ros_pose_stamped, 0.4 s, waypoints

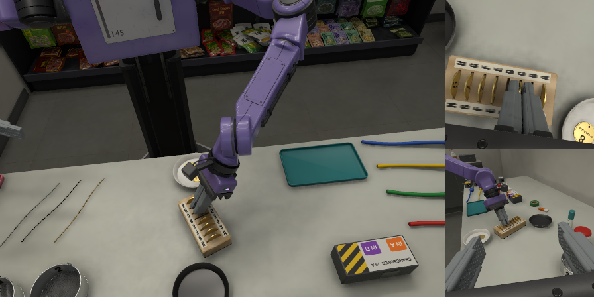R 499 -299 249, 46 87 -18, 89 -45 12, 94. L 602 56 49, 12 -48 -87, -97 -24 0, 6. Camera 1004 46 692, -65 12 -75, 24 97 -5
right_pose: {position: {x: 0.4986, y: -0.2987, z: 0.2485}, orientation: {x: -0.634, y: -0.436, z: -0.567, w: 0.295}}
right_gripper: {position: 0.0940}
left_pose: {position: {x: 0.6019, y: 0.0564, z: 0.0490}, orientation: {x: 0.761, y: -0.595, z: 0.205, w: 0.158}}
left_gripper: {position: 0.0057}

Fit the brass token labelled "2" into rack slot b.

right_pose: {position: {x: 0.4984, y: -0.2987, z: 0.2486}, orientation: {x: -0.634, y: -0.436, z: -0.567, w: 0.295}}
left_pose: {position: {x: 0.6118, y: 0.0589, z: 0.0719}, orientation: {x: 0.762, y: -0.595, z: 0.200, w: 0.157}}
left_gripper: {position: 0.0079}
